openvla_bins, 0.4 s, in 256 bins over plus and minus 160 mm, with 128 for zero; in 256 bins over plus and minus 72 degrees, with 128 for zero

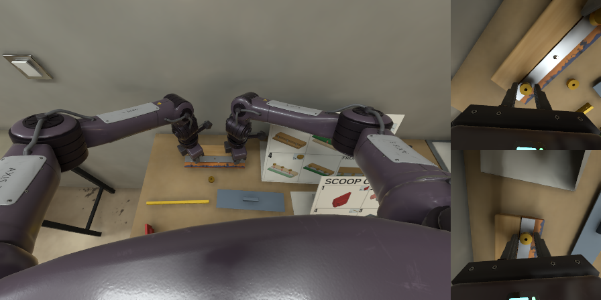R 41 30 792, -1 50 87, 21 85 -48, 34. L -129 29 793, 0 49 87, 59 70 -40, 34. Base. Head -8 60. Camera 1585, 0 -50 -87

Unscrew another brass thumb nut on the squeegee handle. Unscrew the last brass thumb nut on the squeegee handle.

128 128 128 128 169 200 29 128 128 128 128 169 200 30 128 128 128 128 128
